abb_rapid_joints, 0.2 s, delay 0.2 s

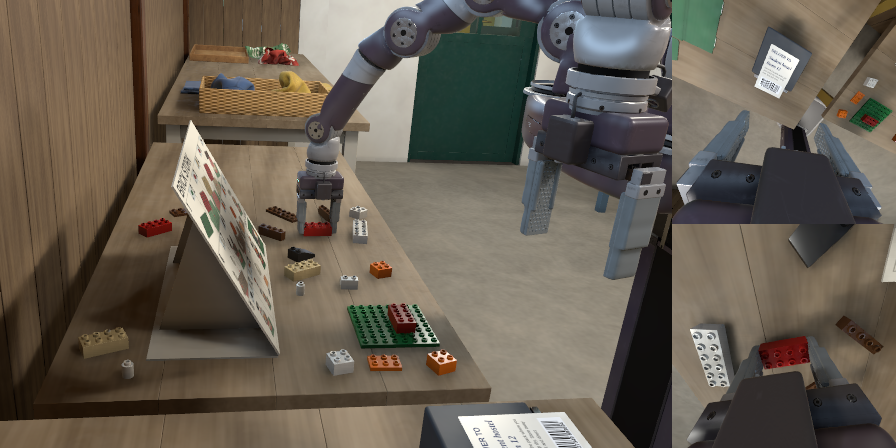R joints 33 69 40 38 0 32 -130, 450 -442 21, 0 0 -100, 99 13 0, 62. L joints 38 11 12 130 0 27 -18, 280 361 322, 0 0 -100, 35 -94 0, 94. Torso joints 801. Base. Camera 560 877 525, -11 -93 -35, -99 9 7
T_ROB_R: MoveAbsJ [33.0,69.2,40.2,38.1,0.0,32.1,-130.4], vmax, fine, tool0;
T_ROB_R: g_MoveTo 62.4;
T_ROB_L: MoveAbsJ [38.5,11.0,12.3,130.0,0.1,26.5,-17.9], vmax, fine, tool0;
T_ROB_L: g_MoveTo 94.0;
Set_torso [801.0];
Set_base [0.0,0.0,0.0];

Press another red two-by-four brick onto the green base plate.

T_ROB_R: MoveAbsJ [26.4,53.3,51.3,50.7,0.5,24.2,-112.0], vmax, fine, tool0;
T_ROB_R: g_MoveTo 52.5;
